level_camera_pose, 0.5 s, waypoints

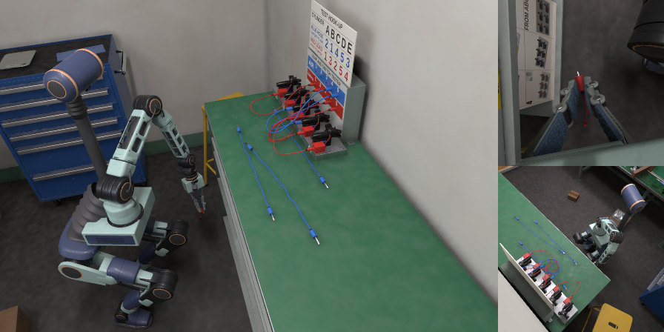R -326 1376 1338, 14 97 -19, -84 2 -54, 11. Base. Camera 1772, -4 64 77, 100 6 0
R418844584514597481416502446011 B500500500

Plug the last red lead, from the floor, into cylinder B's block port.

R418812584515597481420500440000
